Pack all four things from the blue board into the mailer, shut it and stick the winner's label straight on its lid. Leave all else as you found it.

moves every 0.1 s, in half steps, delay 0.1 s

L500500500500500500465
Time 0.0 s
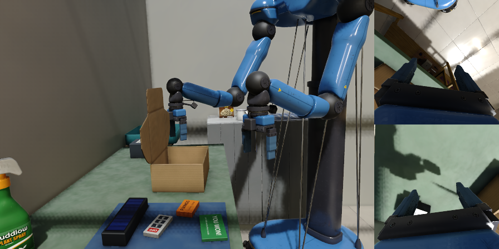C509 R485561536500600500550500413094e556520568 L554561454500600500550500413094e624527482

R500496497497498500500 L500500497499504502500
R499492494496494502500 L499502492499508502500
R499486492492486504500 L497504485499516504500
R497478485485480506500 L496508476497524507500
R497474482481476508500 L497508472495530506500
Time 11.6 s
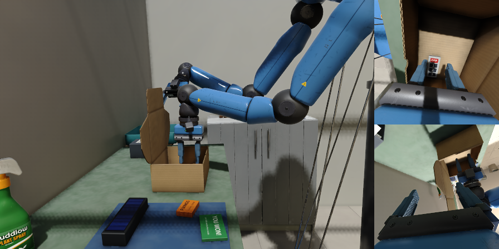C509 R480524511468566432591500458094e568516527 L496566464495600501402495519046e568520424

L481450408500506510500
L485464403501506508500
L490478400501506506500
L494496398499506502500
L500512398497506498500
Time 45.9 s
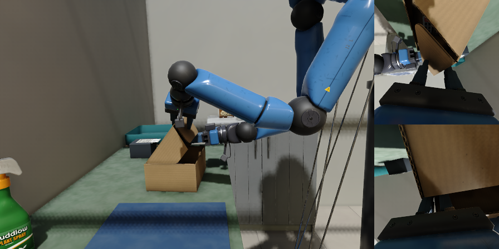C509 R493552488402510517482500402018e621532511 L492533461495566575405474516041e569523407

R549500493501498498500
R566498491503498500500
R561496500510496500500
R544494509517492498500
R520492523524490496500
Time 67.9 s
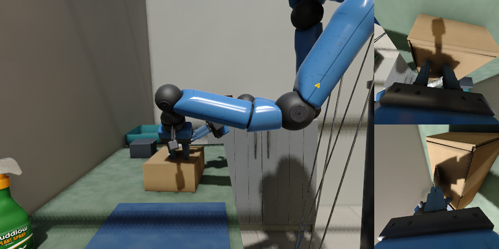C509 R498548466412546485547588498000e620532511 L490558452507585552402496520033e564520409

R496498499499502504500 L497498500
R493498499500504510500 L491490498500500503500
R487498497502506517500 L478476495501500508500
R484496495504510524500 L465466492503500512500
R483498489503512525500 L456462491505500517500
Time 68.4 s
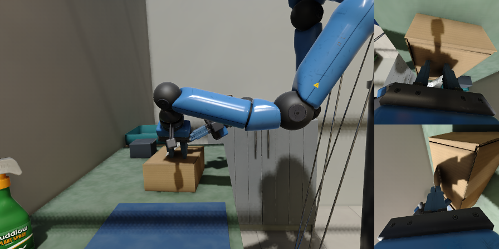C509 R496548466409539487540592497000e620532511 L488556451505585553402493520033e563520409

R484502488502512522500 L456466491503500518500
R487506487502512517500 L465476492503500515500
R491510485501512511500 L477486497502500510500
R498514490500508503500 L485492503
R504518495498504496500 L488494511
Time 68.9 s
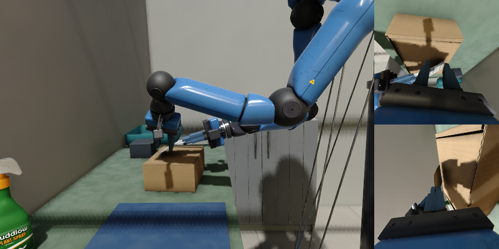C509 R492549463402522499522598496000e615532508 L478548450494583555404480520033e559517408

R507520498498502490500 L487496523
R510520498499500489500 L482496532
R510520498499500489500 L479496539
R508518499498500490500 L480500541
R506514499498500493500 L487508541
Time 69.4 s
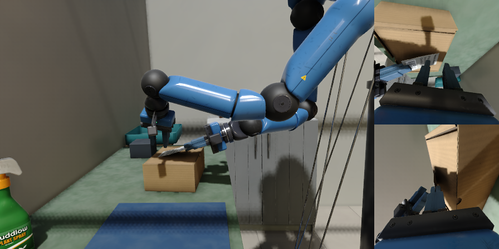C509 R494554462404529501529595494000e615532508 L473547456494583555404479520033e554514411

R503510500499500494500 L496516540
L504520539
L507520533
L506516525
L503510515
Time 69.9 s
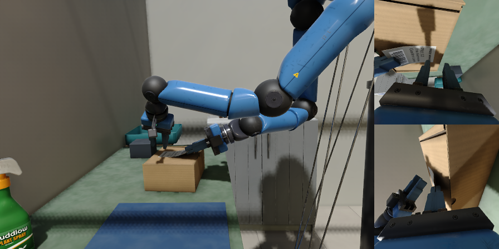C509 R494557462406533500533594493000e615532508 L472552467494583555404479520033e553512416

L502504507
hold
hold
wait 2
L500504500
L500510500500502500500
